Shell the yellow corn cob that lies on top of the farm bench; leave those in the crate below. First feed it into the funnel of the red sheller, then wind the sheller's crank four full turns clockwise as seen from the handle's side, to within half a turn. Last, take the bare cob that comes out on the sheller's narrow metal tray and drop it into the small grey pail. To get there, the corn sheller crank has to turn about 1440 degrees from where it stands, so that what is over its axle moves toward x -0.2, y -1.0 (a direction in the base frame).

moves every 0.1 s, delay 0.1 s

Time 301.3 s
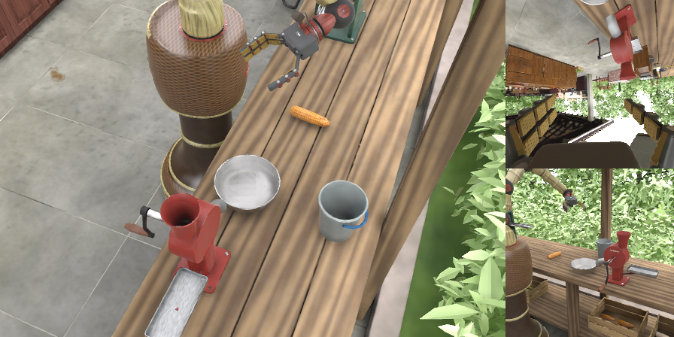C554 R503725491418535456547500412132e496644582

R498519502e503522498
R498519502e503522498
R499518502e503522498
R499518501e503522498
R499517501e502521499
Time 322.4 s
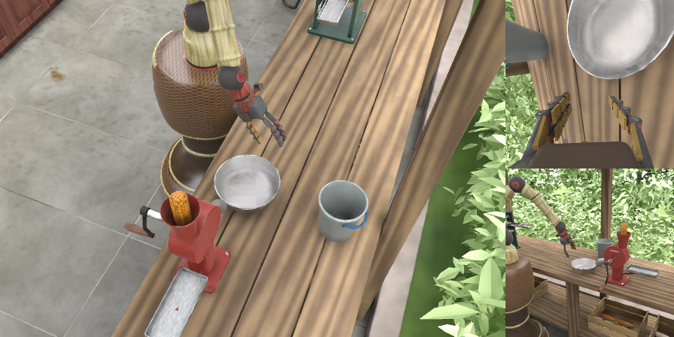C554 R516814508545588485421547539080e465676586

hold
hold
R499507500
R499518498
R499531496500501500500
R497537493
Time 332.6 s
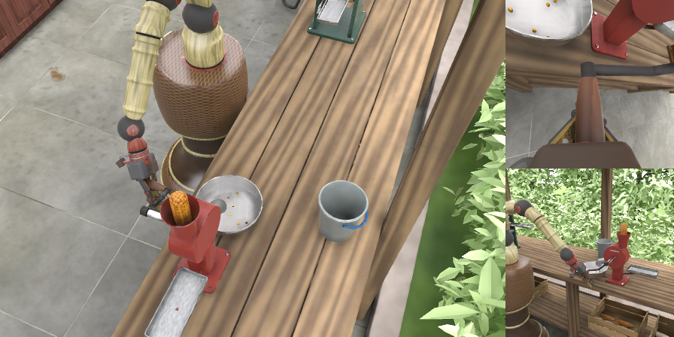C554 R422828455519582446466454418000e437706570

R502434506
R499434497
R494434486
R491436478
R486440468
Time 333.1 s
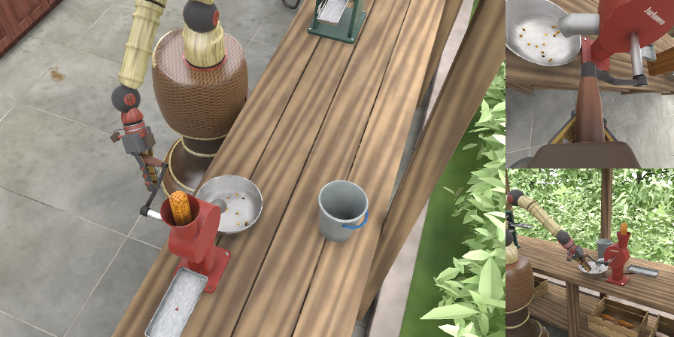C554 R422800454519581444467452419000e440693578

R483446460
R480455454
R479464450
R477473447
R476480445
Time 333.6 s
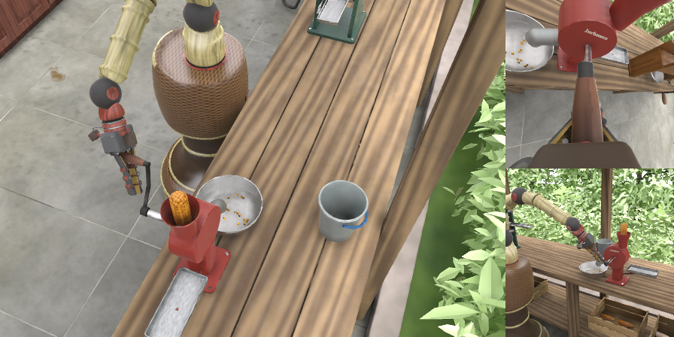C554 R414781432517581444467451419000e435693564

R476489445
R476499445
R477510447
R477519449
R479529453
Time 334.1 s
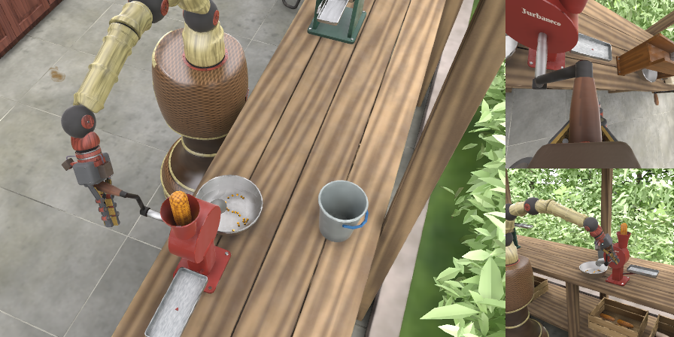C554 R402782406517582445468452418000e426710540

R481537457
R484544464
R488550470
R491556479
R494561486
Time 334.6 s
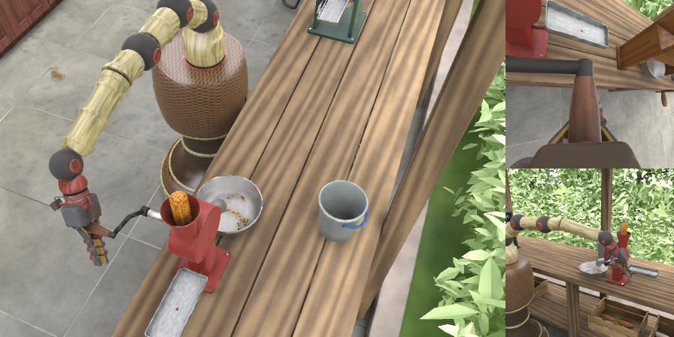C554 R395803389517583447468454417000e420737523

R499565496
R503565504
R508563515
R511560523
R515555531
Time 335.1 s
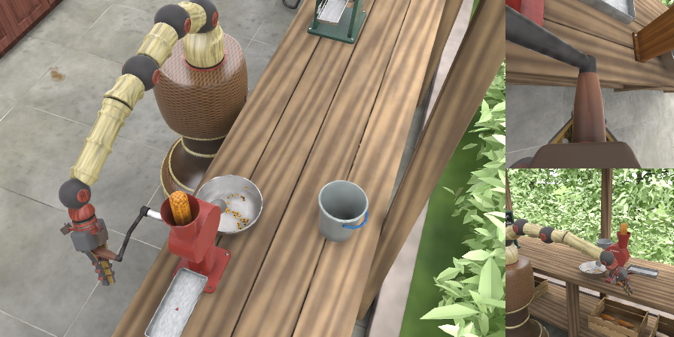C554 R395832391518583448467455417000e419748522

R518551537
R522543545
R524533551
R526521555
R526510558
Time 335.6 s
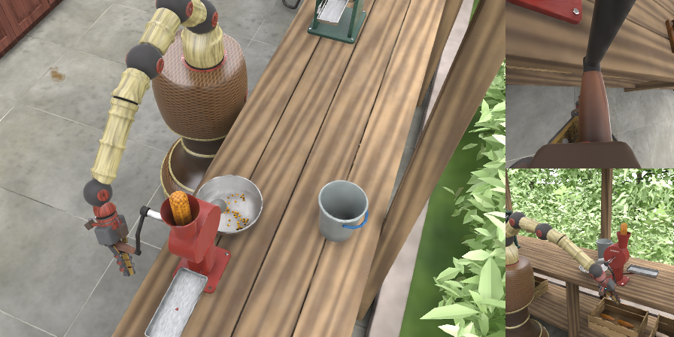C554 R404852411520583449466457416000e423741533

R525500558
R524493558
R523484555
R522478553
R520469549
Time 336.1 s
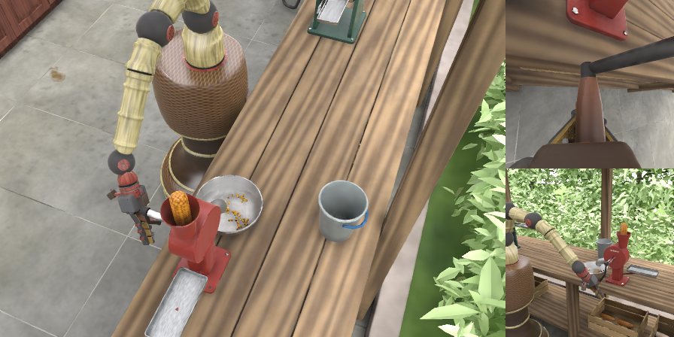C554 R415848438519582447466454418000e431725552

R518461544
R516453537
R513447531
R509441522
R506437514
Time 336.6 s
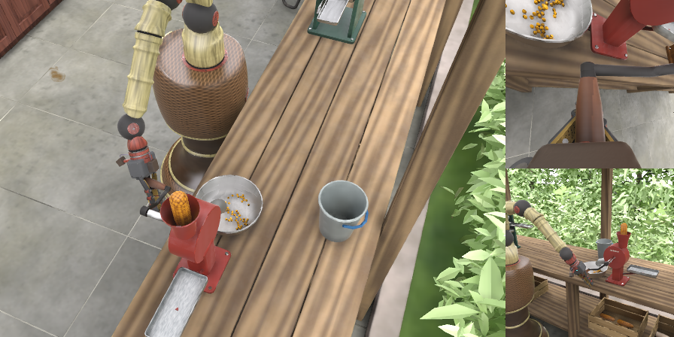C554 R423827455519582446466454418000e438707571

R501435503
R498434494
R494439486
R492447482
R493467485
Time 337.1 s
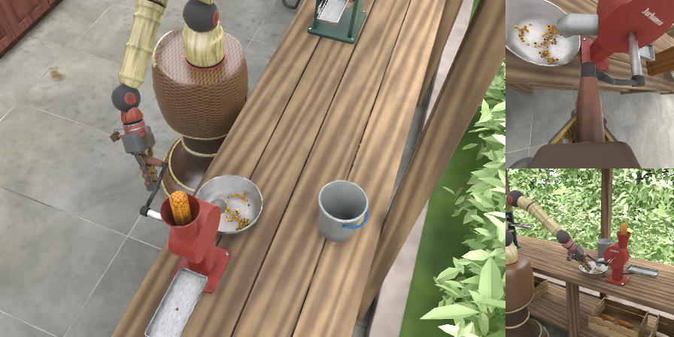C554 R422801454519581444467452419000e440695578

hold
hold
hold
hold
hold
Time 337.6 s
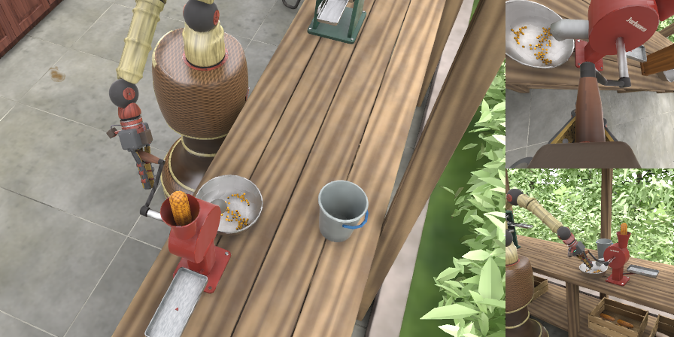C554 R422798453517580443467450420000e441694579

hold
R494478485
R490464474
R484455463
R481460457
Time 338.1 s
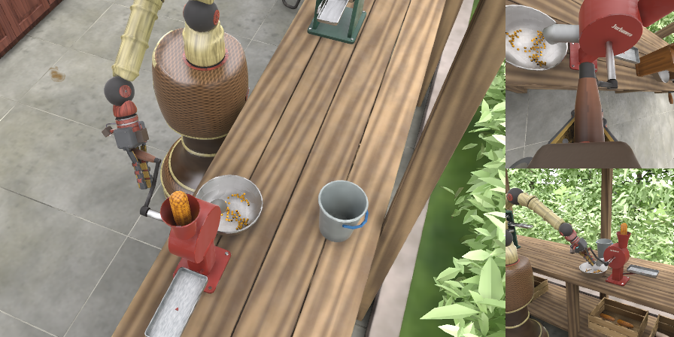C554 R419788446517580443467450420000e439692575

R478466450
R477474447
R476484446
R476491445
R476502447
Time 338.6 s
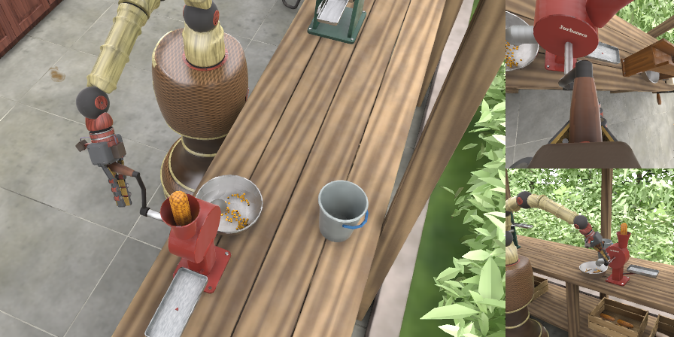C554 R408778420517581445467452419000e431700554

R477511449
R479521452
R480529454e481559452
R482538458e482565456
R484546464e484565462
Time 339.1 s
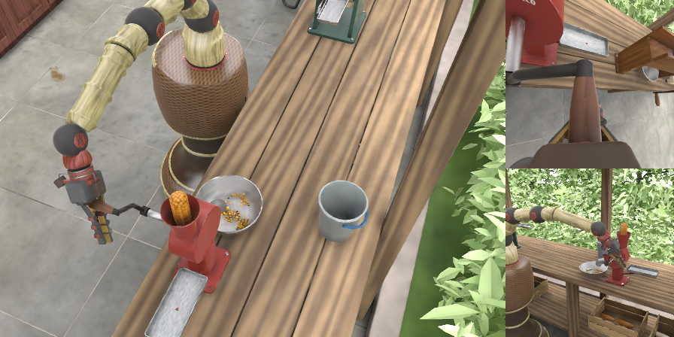C554 R398789396517583446468453418000e423724531

R488552472e487561469
R491557479e489558477
R495561488e492550485
R499565497
R504565507
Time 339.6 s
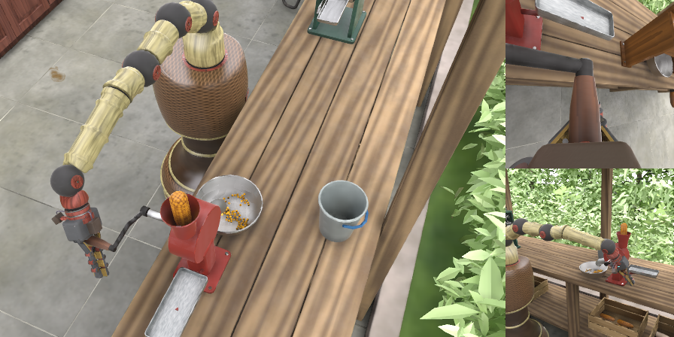C554 R394815386517583447468454417000e419748521

R508564516
R512558525
R515555532
R519549539
R522543547
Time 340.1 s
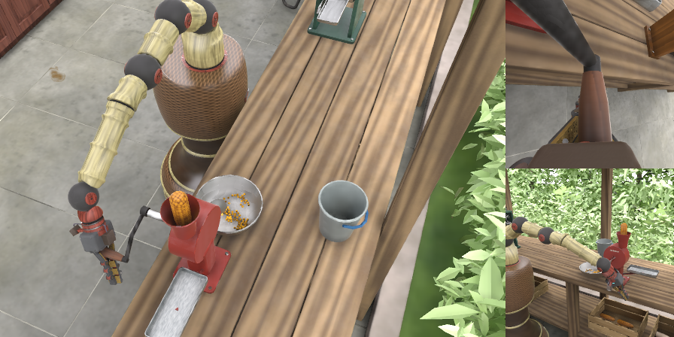C554 R398843397519584449466457417000e420749526

R524530552
R526521556
R526508558
R525499559
R524491558
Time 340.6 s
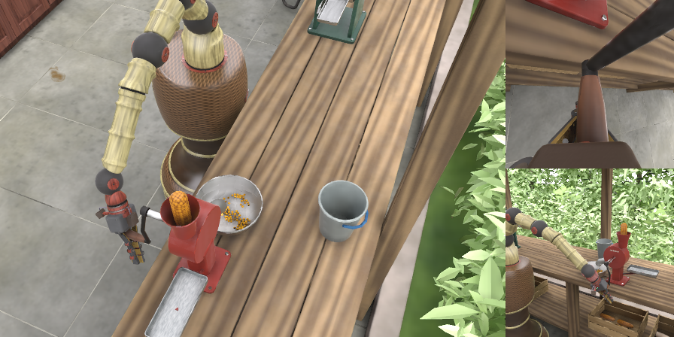C554 R409853423519583447466455417000e427737542

R523485556
R522476552e518473542
R520468548e518472544
R518459543
R515452537
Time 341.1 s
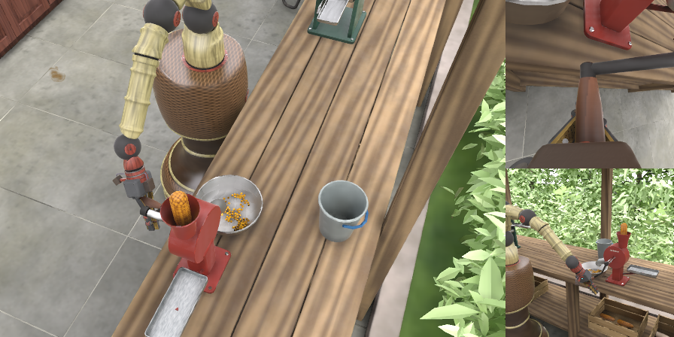C554 R419841447519582446466454418000e435721564

R512446529
R509441521
R505437512
R501435503
R497434493
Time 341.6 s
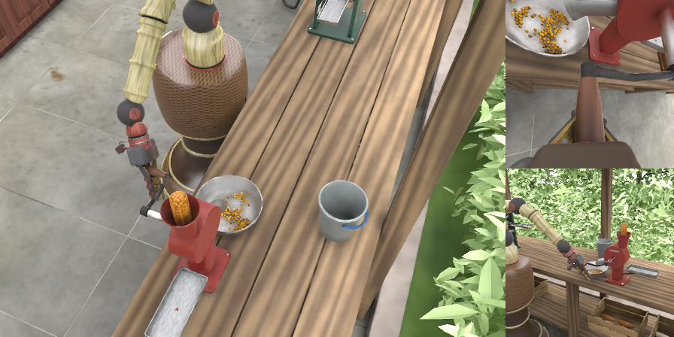C554 R423815457519582445467453418000e441704579

R493434484
R489437474
R485442465
R482450458
R479459452
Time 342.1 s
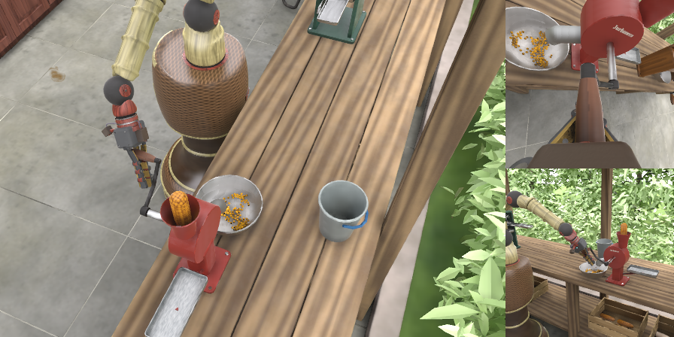C554 R419788446517581443467451420000e440696576

R478468448
R476475446
R476485446
R476493446
R477503448
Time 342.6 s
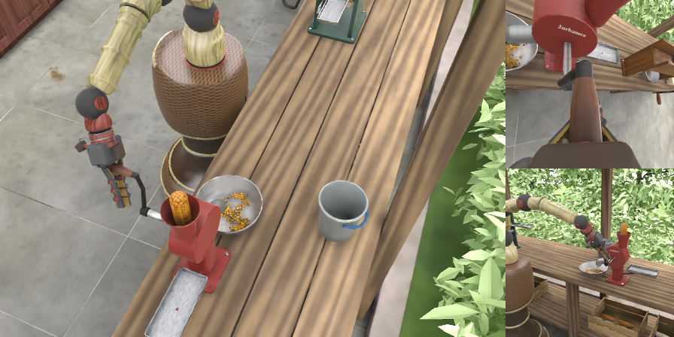C554 R408778419517581445467452419000e431704554

R478511451
R480520455
R481527458
R484533463
R486537469
